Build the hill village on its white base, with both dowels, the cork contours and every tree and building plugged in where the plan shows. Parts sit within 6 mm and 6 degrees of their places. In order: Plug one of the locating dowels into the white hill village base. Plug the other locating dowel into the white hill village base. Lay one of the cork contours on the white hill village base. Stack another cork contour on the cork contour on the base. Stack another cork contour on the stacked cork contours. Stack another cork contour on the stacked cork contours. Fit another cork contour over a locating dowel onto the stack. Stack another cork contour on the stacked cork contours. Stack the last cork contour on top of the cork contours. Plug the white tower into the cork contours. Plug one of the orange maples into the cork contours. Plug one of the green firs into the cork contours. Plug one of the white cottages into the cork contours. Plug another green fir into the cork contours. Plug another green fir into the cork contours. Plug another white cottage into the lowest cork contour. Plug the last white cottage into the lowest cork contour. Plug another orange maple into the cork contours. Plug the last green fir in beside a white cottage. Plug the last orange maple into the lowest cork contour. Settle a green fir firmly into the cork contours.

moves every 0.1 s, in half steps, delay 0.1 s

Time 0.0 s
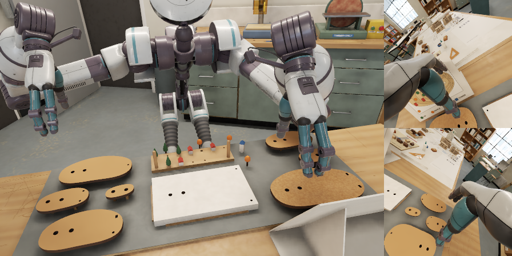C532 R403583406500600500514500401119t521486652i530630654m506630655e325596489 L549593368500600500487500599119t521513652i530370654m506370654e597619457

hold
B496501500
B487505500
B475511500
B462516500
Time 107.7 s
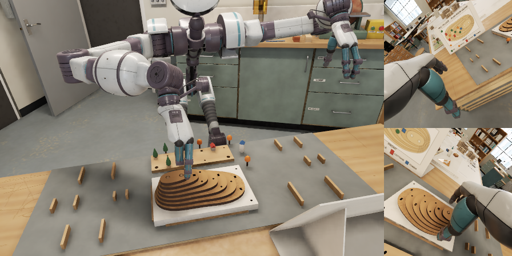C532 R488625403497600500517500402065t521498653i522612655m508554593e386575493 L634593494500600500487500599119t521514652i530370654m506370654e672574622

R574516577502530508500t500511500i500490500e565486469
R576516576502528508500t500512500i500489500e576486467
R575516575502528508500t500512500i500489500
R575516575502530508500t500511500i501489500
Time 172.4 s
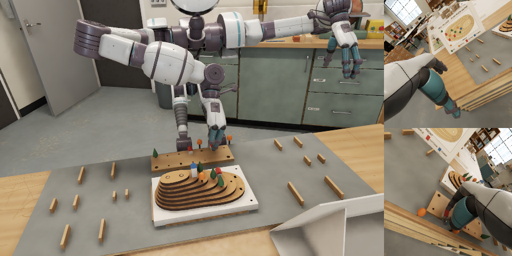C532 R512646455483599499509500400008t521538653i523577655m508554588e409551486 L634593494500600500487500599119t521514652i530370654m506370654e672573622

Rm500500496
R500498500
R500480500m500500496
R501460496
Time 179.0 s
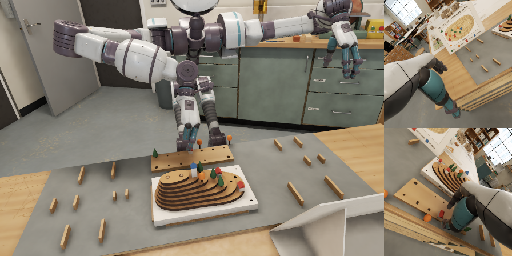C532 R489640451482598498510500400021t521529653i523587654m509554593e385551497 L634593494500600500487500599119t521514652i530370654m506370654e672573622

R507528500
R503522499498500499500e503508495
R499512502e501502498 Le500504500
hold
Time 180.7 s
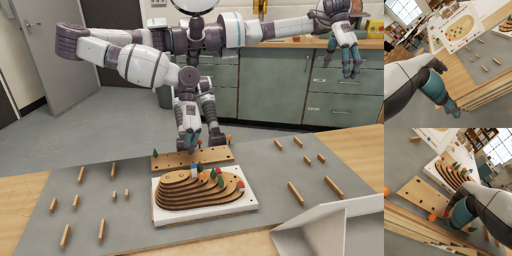C532 R490646451483598497510499400009t521537653i523580655m509554593e387553496 L634593494500600500487500599119t521514652i530370654m506370654e672573622

Rt500502499i500498499m500500499
Rt501506498i501494498m500500496
Rt501509498i501492498
Rm500500496
Rm500500496
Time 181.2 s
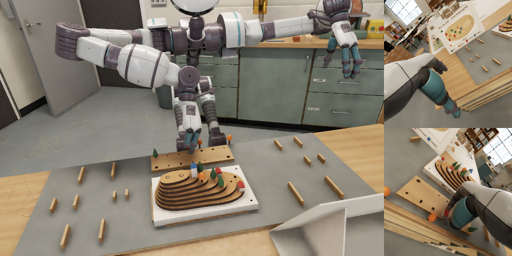C532 R490646451483598497510499400007t522539653i523579654m509554589e387553496 L634593494500600500487500599119t521514652i530370654m506370654e672573622

Rm500500496
Rm500500496
Ri501492498m500500496
R501498498
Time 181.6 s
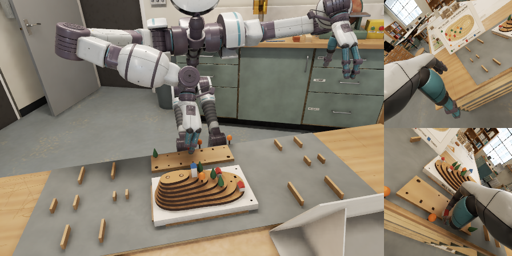C532 R490646451483598497510499400007t522539653i523579654m509554584e387553496 L634593494500600500487500599119t521514652i530370654m506370654e672573622

R501482498m500500496
R502464497
R517450482
R532446464m500501498
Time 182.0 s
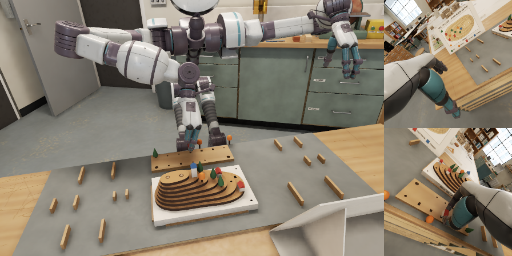C532 R490641450483598497509499400007t522539653i523579654m509554580e387552496 L634593494500600500487500599119t521514652i530370654m506370654e672574622

R551450443e550468483
R563462429500502500500
R569472424
R570478422
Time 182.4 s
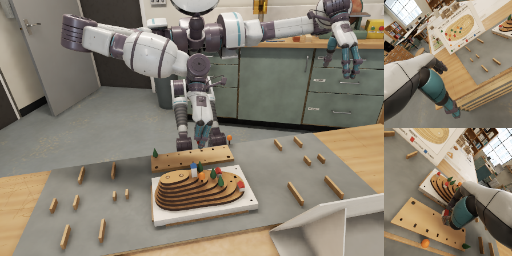C532 R501631438483598498509500400008t522539653i523579654m509555579e396546493 L635593494500600500487500599119t521514652i530370654m506370654e672574622

R568484421498502499500
R568490421e581500473
R567498422e583506474
R565506426496500499500
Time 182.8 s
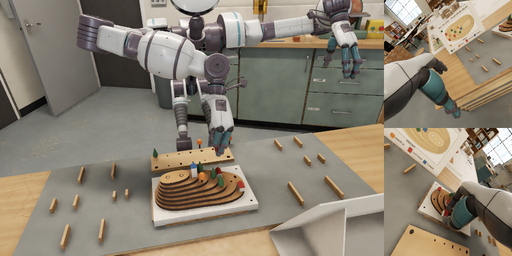C532 R515628421483598499507500400008t522539653i523579654m509555579e413546486 L634593494500600500487500599119t521514652i530370654m506370654e672574622

R553522439
R541530453
R522534474
R507530490
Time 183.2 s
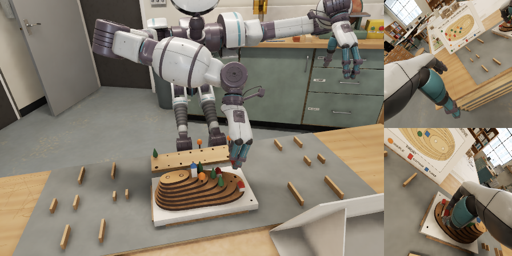C532 R526633409483598498507499400008t522539653i523579654m509555579e427551481 L635593494500600500487500599119t521514652i530370654m506370654e672574622

R498520499
hold
R500500500498502499500
R500500500
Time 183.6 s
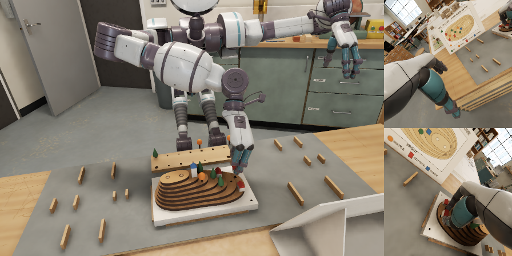C532 R526636409483598497507498400008t522539653i523579654m509555579e428553480 L634593494500600500487500599119t521514652i530370654m506370654e672574622

hold
hold
R498504499502498501500
R498510499
R499514497502500501500
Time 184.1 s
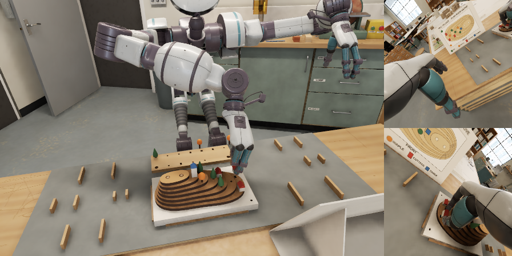C532 R526636409483598497507498400008t522539653i523579654m509555579e428553480 L634593494500600500487500599119t521514652i530370654m506370654e672573622

R501514498
R500512500
R499510502
R500506500
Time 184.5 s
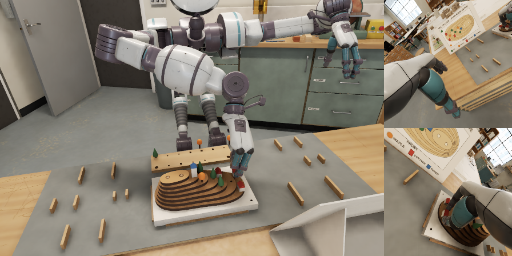C532 R526639408482598498507499400008t522539653i523579654m509555579e429555480 L635593494500600500487500599119t521514652i530370654m506370654e672573622

hold
hold
hold
Rt500504499i500497499
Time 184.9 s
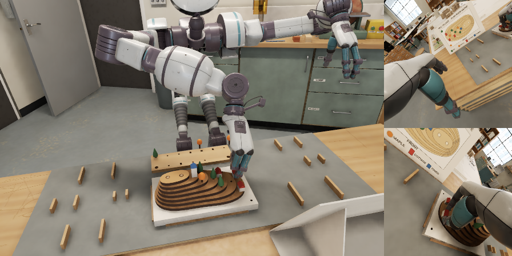C532 R526640408482598498507499400008t522539653i523579654m509555579e429555480 L634593494500600500487500599119t521514652i530370654m506370654e672573622

R500502500t501500500i500499500
Rt500499500i500501500
R500502500t500499500
Rt500499500i500501500
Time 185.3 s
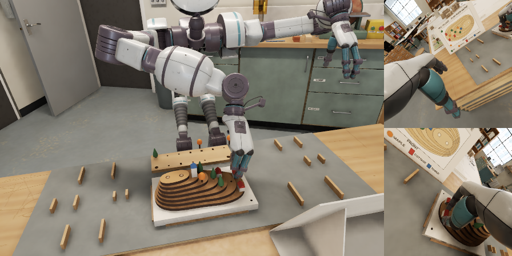C532 R526640408482598498507499400010t522538653i523580654m509555579e429555480 L634593494500600500487500599119t521514652i530370654m506370654e672573622

Rt500499500i500501500
Rt500497500i500503500
hold
Rt500496500m500499505
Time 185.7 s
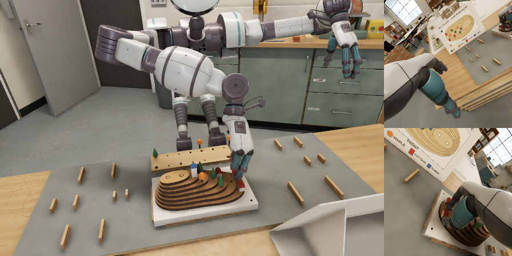C532 R526640408482598498507499400012t522536653i523581654m509555579e429555480 L634593494500600500487500599119t521514652i530370654m506370654e672573622

R500494500t500497500i499502500m500500507
R500474500t500497500m500501509
R499458512500498500500m500500508
R500454543
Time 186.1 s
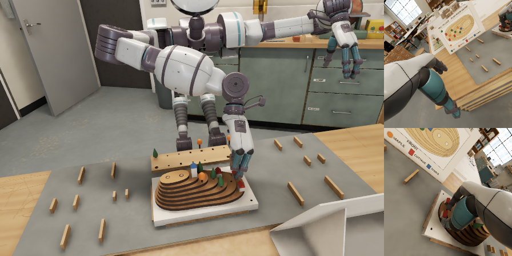C532 R526638408482598498507499400017t521532653i523584654m509555585e429554480 L634593494500600500487500599119t521514652i530370654m506370654e672573622

R500466575500496500500m500499504e477464513
R501484598502496501500e477468513
R501502609502496501500m499500502e479480510
R500516614502496501500e483486508
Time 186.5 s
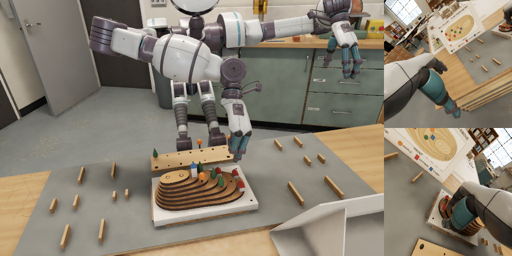C532 R526631422483598497510498400018t521531653i523585654m509554592e424548483 L634593494500600500487500599119t521514652i530370654m506370654e672573622

R500518614502496501500m500500501
R500522614503494502500
R501524609
R500524597503496499500
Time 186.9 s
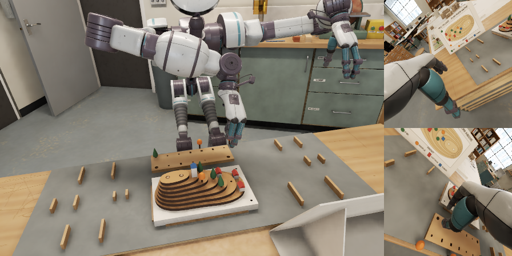C532 R527634445483598496513498401018t521531653i523585654m509554593e421546484 L634593494500600500487500599119t521514652i530370654m506370654e672574622

R500522582
R499518562502498501500e508498498
R500514543e508496498
R501506520e506498499
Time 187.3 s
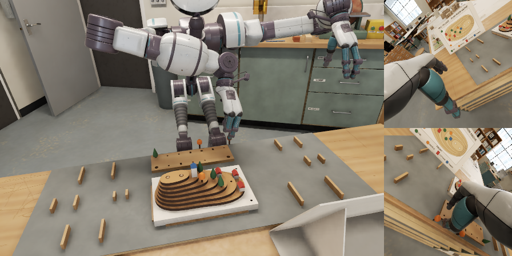C532 R527638463483599496516499401018t521531653i523585654m509554593e422546484 L634593494500600500487500599119t521514652i530370654m506370654e672574622

R501504506e503498499
hold
hold
R509514501503498499500
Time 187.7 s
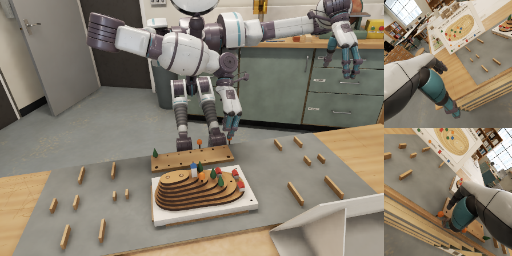C532 R527639465483598496516499401018t521531653i523585654m509554593e423546484 L634593494500600500487500599119t521514652i530370654m506370654e672574622

R515526503
R513532502
R506528502
hold
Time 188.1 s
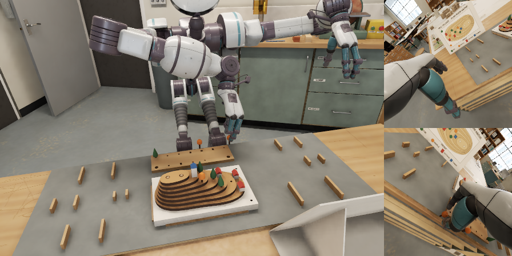C532 R529644466483598498516500401018t521531653i523585654m509554593e425548482 L634593494500600500487500599119t521514652i530370654m506370654e672574622

R499506502
hold
R500500500
Rt500501500
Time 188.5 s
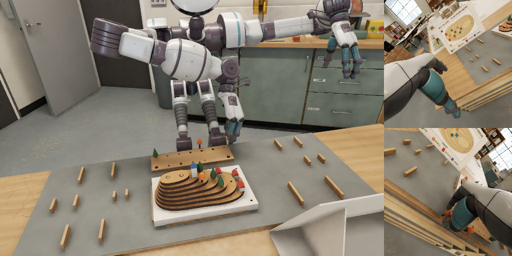C532 R529646466483599498516500401018t521531653i523585654m509554593e425550482 L634593494500600500487500599119t521514652i530370654m506370654e672574622

Rt500504500i500497500
hold
Rt500504500
Rt500503500i501497500
Rt500503500
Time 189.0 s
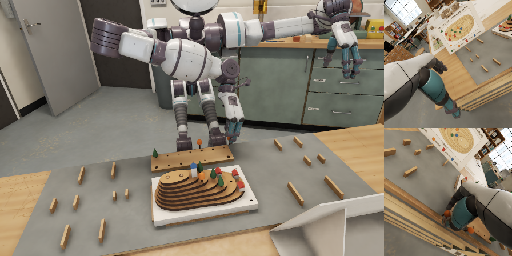C532 R529646466483599498516500401012t522535653i523582654m509554593e425550482 L634593494500600500487500599119t521514652i530370654m506370654e672574622

Rt499503500i500497500
Rt500503500i500497500
Rt500503500
Rt500503500i500497500
Rt500503500i500497500
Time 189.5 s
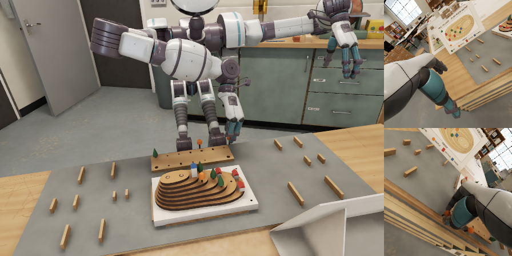C532 R529646466483599497516500401006t521539653i523578655m509554593e425550482 L634593494500600500487500599119t521514652i530370654m506370654e672574622

Rt500501500i500499500
Rt501504499i501496499m500500497
Rt501508498i501492498m500499496
hold
Rt501509498i501491498m500500496
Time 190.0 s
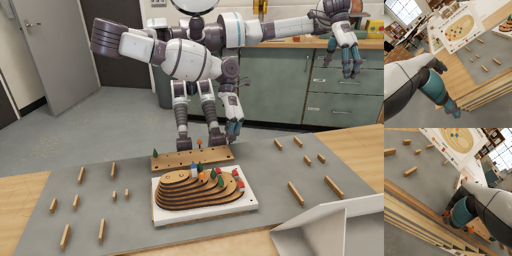C532 R529646466483599497516500401004t522541653i524577655m509554590e425550482 L634593494500600500487500599119t521514652i530370654m506370654e672574622

Rm500500496
Rm500500496
Rm500500496
R500498500
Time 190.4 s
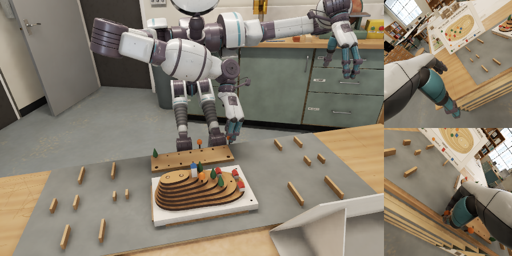C532 R529646466483599497516500401004t522541653i524576655m509554585e425550482 L634593494500600500487500599119t521514652i530370654m506370654e672574622

R499484497m500500496
R500466490
R497452469m500501497
R494450448
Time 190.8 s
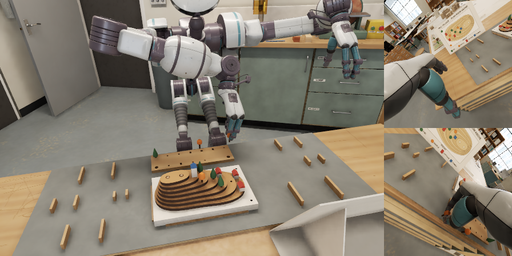C532 R529641464483599497517500401004t522541653i524576655m509554581e424548482 L634593494500600500487500599119t521514652i530370654m506370654e672574622

R494452423
R493458411m500501499e483488508
R491464402e484492506
R491468400e489492505
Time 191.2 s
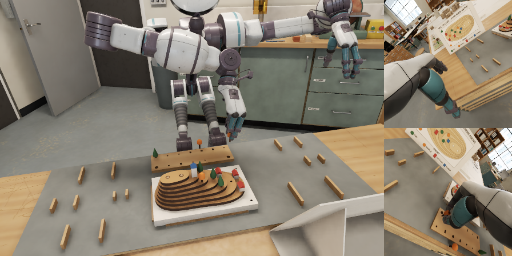C532 R527631448483598498516501401004t522541653i524576655m509555579e420545484 L634593494500600500487500599119t521514652i530370654m506370654e672574622

R491474400
R492478398
R492486398
R490490397497500498500
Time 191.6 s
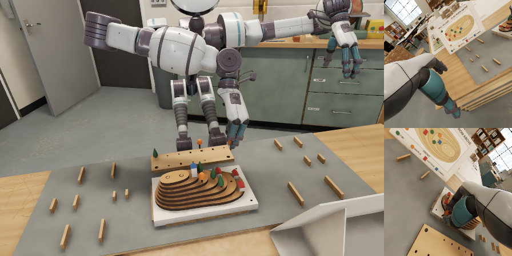C532 R525626427482598498516501401005t522541653i524577655m509556579e420545485 L634593494500600500487500599119t521514652i530370654m506370654e672574622

R491498400
R492506405e518518491
R494518421
R496530442
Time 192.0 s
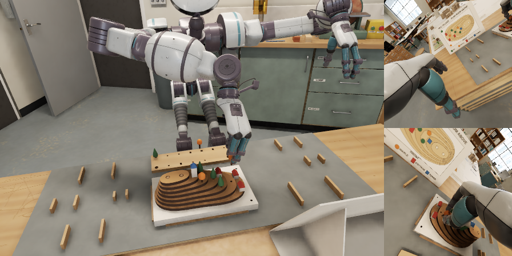C532 R523626406483599498516501401005t522541653i524577655m509556579e423549483 L634593494500600500487500599119t521514652i530370654m506370654e672574622

R499536470
R500530490
R500520500497500501500
hold
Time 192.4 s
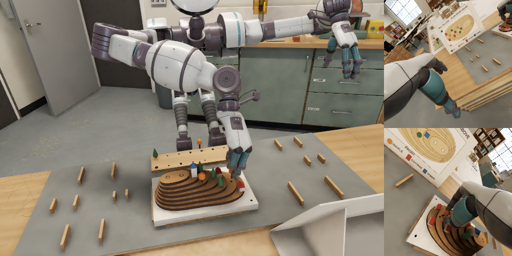C532 R522633401483599498516500401005t522541653i524577655m509556579e425553481 L634593494500600500487500599119t521514652i530370654m506370654e672573622

hold
hold
R499504502497500501500
R499510502496500499500
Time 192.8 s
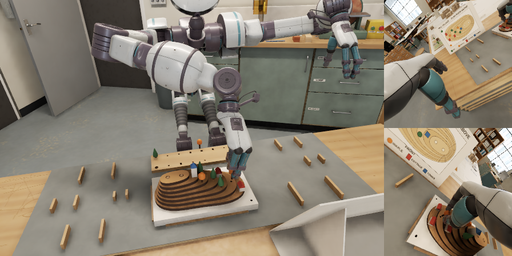C532 R522633401483598497516499401005t522541653i524577655m509556579e425554481 L634593494500600500487500599119t521514652i530370654m506370654e672573622

R499512502
R500512500
R500512500
R500512500
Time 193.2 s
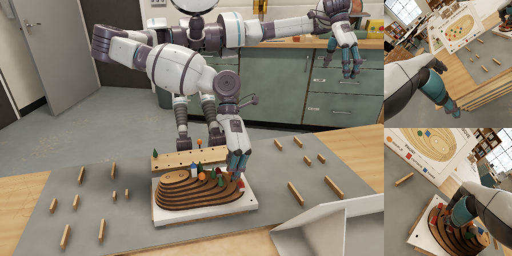C532 R522635401483598495516498401005t522541653i524577655m509556579e425554481 L634593494500600500487500599119t521514652i530370654m506370654e672573622

hold
hold
hold
R500504500t501506498i501493498
R500506500t500502499i500498499
